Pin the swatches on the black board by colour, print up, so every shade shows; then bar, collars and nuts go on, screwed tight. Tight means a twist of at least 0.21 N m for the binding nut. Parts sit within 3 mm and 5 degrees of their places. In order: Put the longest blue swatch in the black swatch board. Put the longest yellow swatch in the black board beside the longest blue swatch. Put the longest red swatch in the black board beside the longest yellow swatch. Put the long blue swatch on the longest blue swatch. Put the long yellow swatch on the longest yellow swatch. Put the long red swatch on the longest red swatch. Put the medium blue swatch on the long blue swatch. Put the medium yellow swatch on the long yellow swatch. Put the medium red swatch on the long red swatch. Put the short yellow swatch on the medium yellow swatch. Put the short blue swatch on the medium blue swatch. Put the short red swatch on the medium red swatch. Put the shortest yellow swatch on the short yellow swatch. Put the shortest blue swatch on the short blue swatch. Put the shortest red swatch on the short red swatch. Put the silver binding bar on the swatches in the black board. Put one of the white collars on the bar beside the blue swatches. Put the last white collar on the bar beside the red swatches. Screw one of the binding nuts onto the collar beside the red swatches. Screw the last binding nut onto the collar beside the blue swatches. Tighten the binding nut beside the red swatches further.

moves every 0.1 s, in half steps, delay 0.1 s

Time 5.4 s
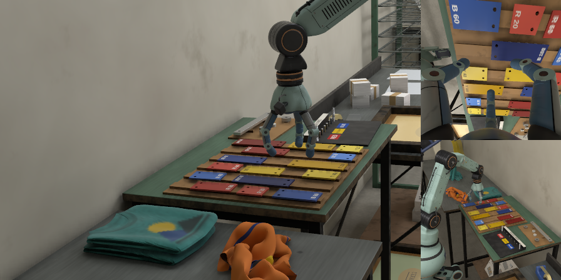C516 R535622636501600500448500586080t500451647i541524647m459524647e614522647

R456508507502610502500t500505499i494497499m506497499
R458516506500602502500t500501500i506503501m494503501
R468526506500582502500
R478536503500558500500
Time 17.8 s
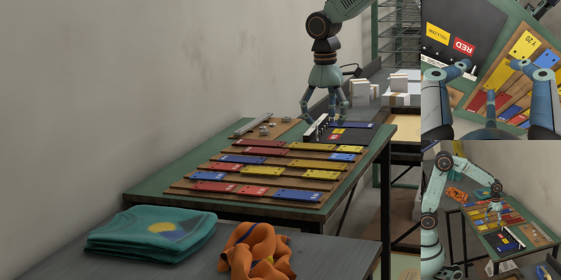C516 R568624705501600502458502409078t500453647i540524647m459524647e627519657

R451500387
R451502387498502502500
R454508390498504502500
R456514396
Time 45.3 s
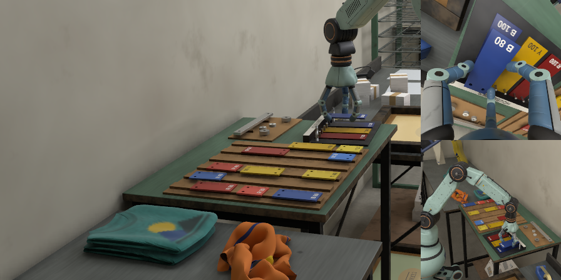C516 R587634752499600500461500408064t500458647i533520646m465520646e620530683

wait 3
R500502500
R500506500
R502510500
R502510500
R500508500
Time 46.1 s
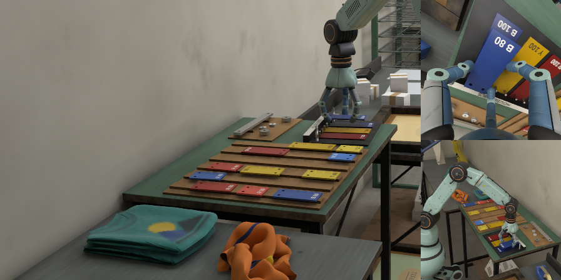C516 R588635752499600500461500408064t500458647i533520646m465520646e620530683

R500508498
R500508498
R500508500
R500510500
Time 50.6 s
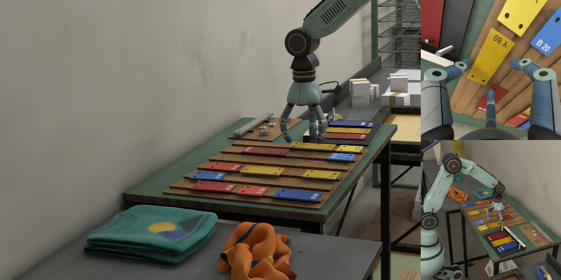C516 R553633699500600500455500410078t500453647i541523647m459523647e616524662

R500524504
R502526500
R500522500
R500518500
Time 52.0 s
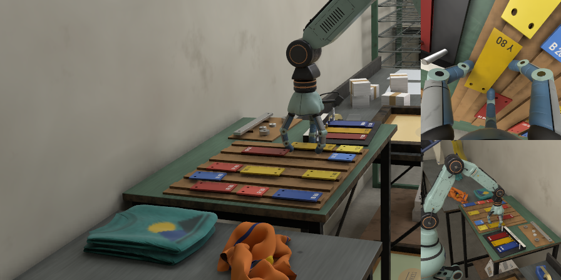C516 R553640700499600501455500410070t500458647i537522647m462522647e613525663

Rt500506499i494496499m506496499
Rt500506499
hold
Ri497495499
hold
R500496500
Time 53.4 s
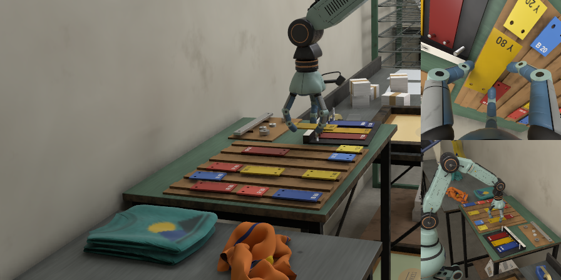C516 R556626704499600501456500410063t500459647i533521646m467521646e620522661

R570494596500494500500
R572506598m501496499
R570516594502496498500t500505499i499497500
R561528581502496498500t500504499m500497499
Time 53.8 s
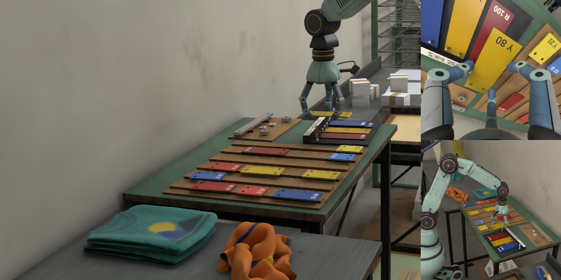C516 R571624724498600500459500409063t500459647i533521646m467521647e622522666

R546538561i500497500m500497500
R526538537t500506499i499497499m501496500
R511532515i498496499m502496499
R502520504
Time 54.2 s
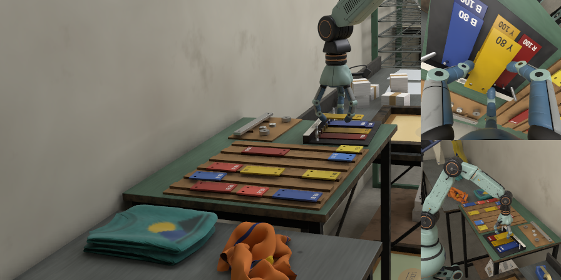C516 R581631737499600500461500408064t500458647i533521646m467521646e621525673

R500508500
hold
R500500500500498500500
hold
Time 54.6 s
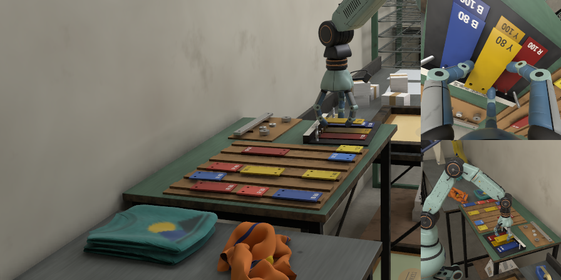C516 R582634738499600501461501408063t500458647i533520646m467520646e620526675

hold
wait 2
R500504498
R498508498500500498500
R498510498
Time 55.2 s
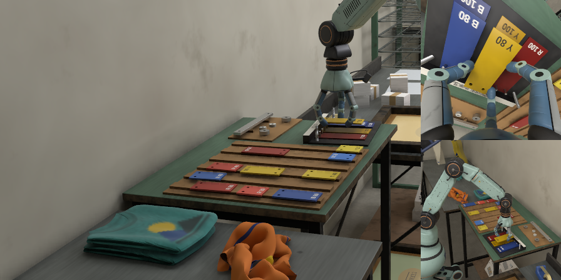C516 R582634738499600501461501408063t500458647i533520646m467520646e620526675

R500510500
R500508500
R500506500
R500506500
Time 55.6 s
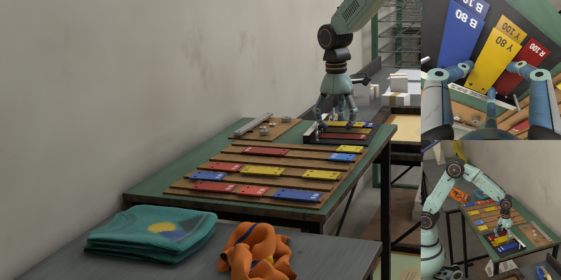C516 R581636738500600501461501408063t500458647i533520646m467520646e620527676

R500508500
R500508500i497497500m503497500
R500506500
hold
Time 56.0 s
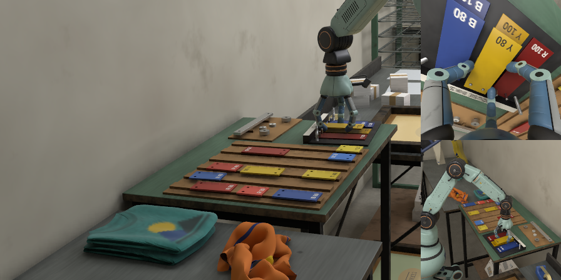C516 R581638738500600501461501408063t500458647i533520646m467520646e619527676

hold
Rt500505499i499497499m501497499
Rt500502500i499499500m501499500
Rt500499500i501500500m499500500
Rt500497500i502501500m498501500
Rt500496500i504502500m496502500
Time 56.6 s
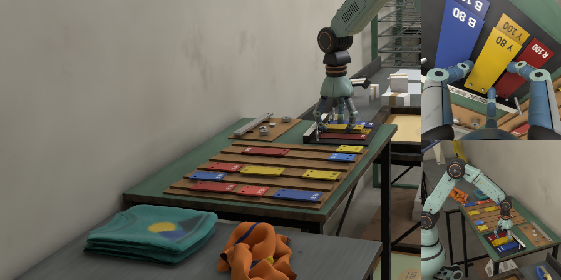C516 R581638738500600501461501408065t500457647i533521647m467521646e619527676

Rt500495500i507503500m493503500
Rt500494500i506502500
Rm496501500
Rt500494500
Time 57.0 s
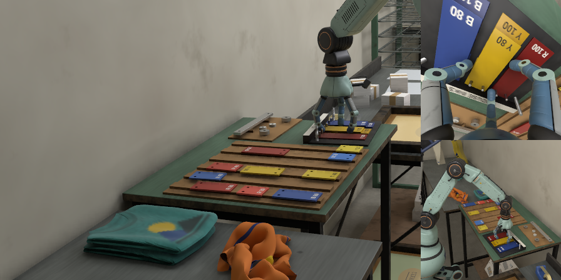C516 R581638738500600501462501408075t500454647i539524647m461524646e619527676

R500500500t500494500i501500500
R502498500t500494500
R502492502t500494500
R502486502t500494500
R500472500498502500500t500497500
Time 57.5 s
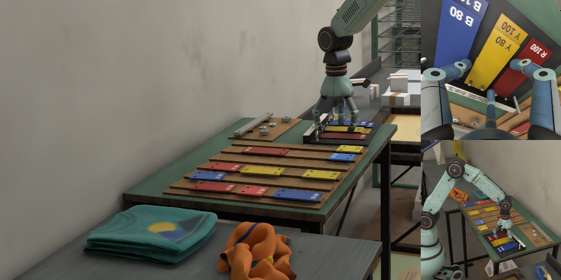C516 R581638737500600501462501408078t500451646i540524647m460523646e619527676

R498456498t500504500
R494448494500512500500t500505500
R485450489500530500500
R469464478500556498500
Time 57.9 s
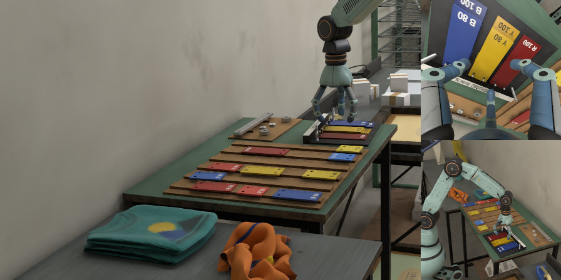C516 R581629737500600500457500410078t500451646i540524647m460523646e622525673

R452484467500582498500
R443494457500598498500
R441498453500608500500
R441500455500610500500
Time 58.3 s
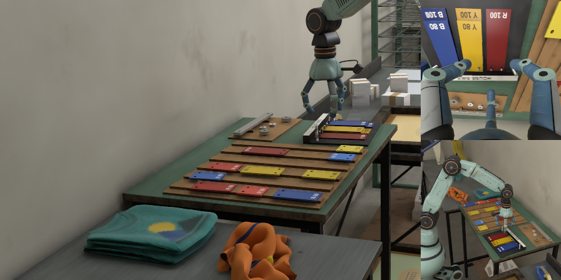C516 R572624730501600500415501447078t500453646i540523647m460523646e620524669

R439500455500610500500
R439502453500612500500
R441502453500608500500
R439500455500610500500
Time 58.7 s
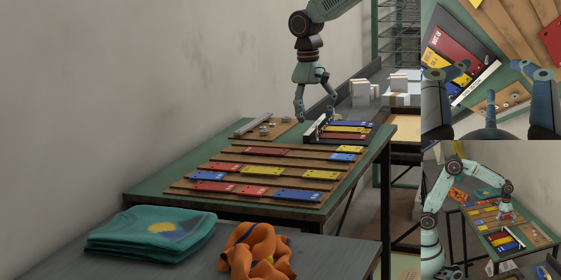C516 R558624720501600500404501528078t500453646i540523647m460523646e616525668

R439500453500612500500
R439500453502610500500
R441500453502610500500
R443506455500608502500
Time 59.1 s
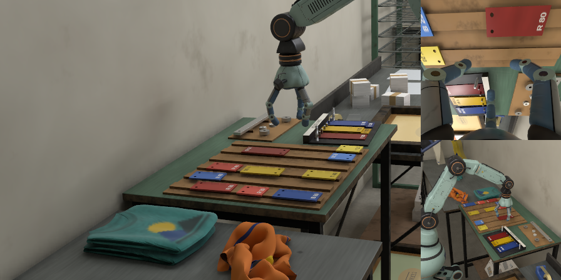C516 R545624709501600500457501590078t500453646i540523647m460523646e611527666

R443512457500604502500
R452522465500586500500
R464534472500564500500
R479534485500538502500
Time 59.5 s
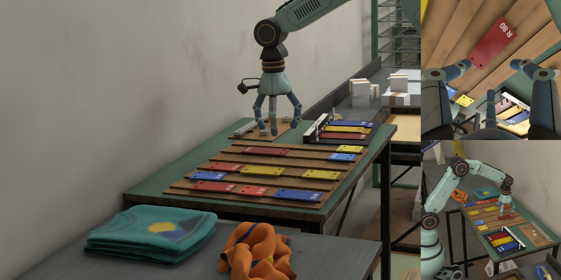C516 R533627700501600499529500596078t500453646i540523647m460523646e604531665

R494528494500516500500
R500516498
R500508500
hold
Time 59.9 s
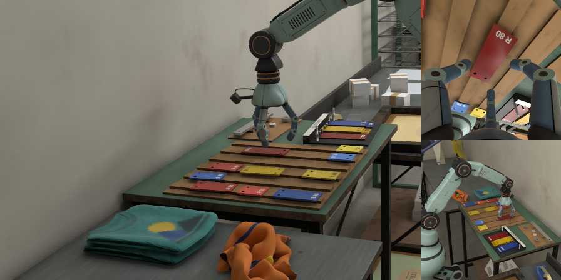C516 R530633698501600499546500589078t500453646i540523647m460523646e601533666

hold
hold
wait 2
R500508500502498502500
R500516500
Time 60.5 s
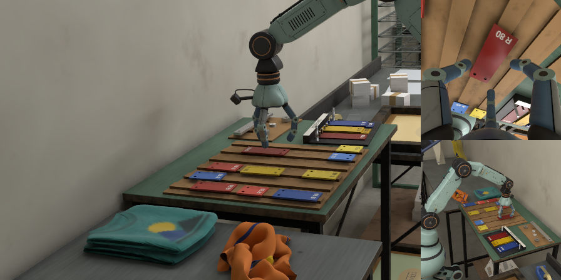C516 R530633698500600499546500589078t500453646i540523647m460523646e601533666

R500524500
R502528500
R500524500
R500516500
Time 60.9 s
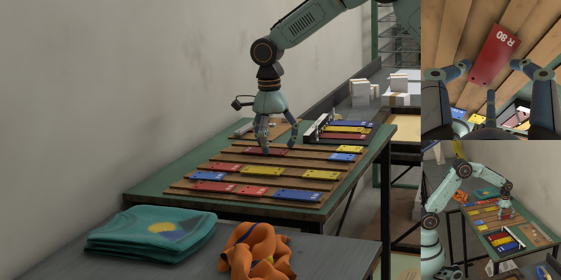C516 R530638698500600500545500589078t500453646i540523647m460523646e600534666

R500508500
R500502500500500502500
hold
hold
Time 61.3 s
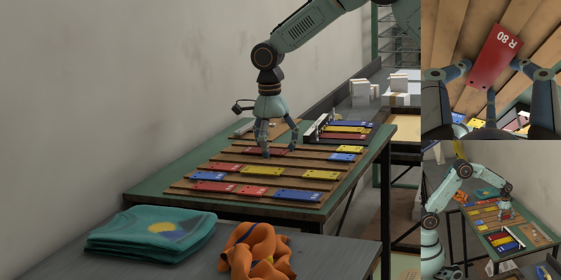C516 R530640698499600500545500589078t500453646i540523647m460523646e599535667

Rt500505500i496497500m504497500
hold
R500502500t500505500i496497500m504497500
Rt500501500i498499500m502499500
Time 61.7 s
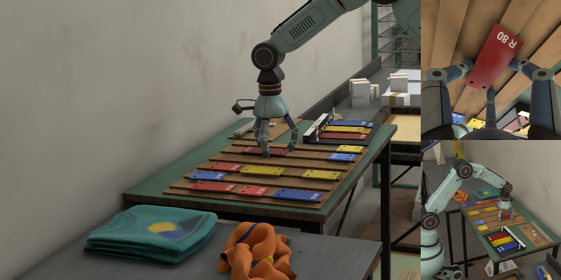C516 R530640698499600500545500589071t500456646i538522647m462522646e600535667

Rt500504499i494497499m506497499
hold
Rt500505499i495497499m505497499
Rt500506500i496496500m503496500
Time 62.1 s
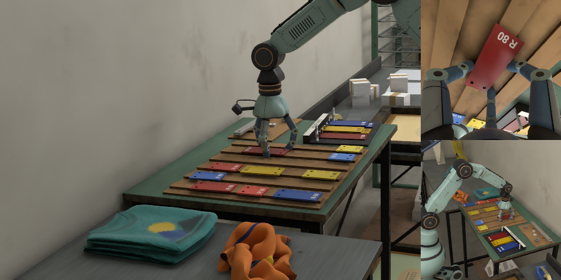C516 R530640698499600500545500589064t500458646i534520646m466521646e599535667

Ri497496500
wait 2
R500494500
R500486500
R500466500
R500450500500496500500
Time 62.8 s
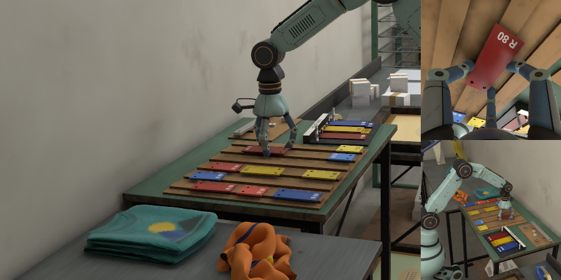C516 R530639698499600500545500589064t500458647i533520647m467520646e600534666

R506442504500486500500t500505499i499496499m501496499
R515444509500470500500
R527460518500442500500i497497499m503497499
R540478526500416498500
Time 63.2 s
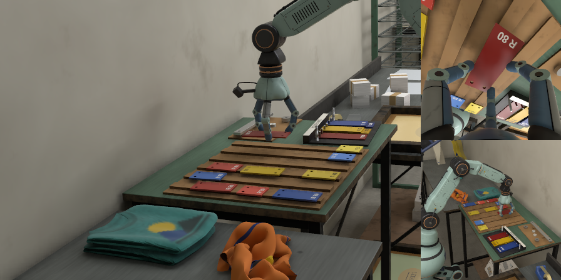C516 R532627699499600500534500594064t500458647i534520646m466520646e605531665

R548492527500400498500
R552496531500392500500
R554500533500388500500
R552500531500388498500
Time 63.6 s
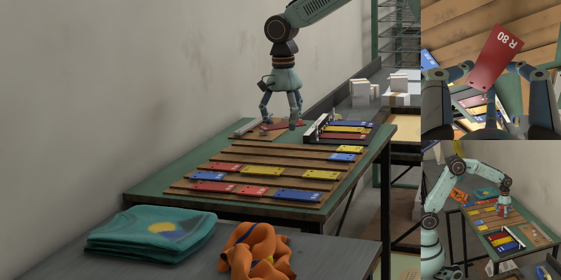C516 R542624705499600500463500593064t500458647i533520646m467520646e611527665

R552500531500390498500
R552498531500390498500
R552500531500390498500
R552500531500390500500
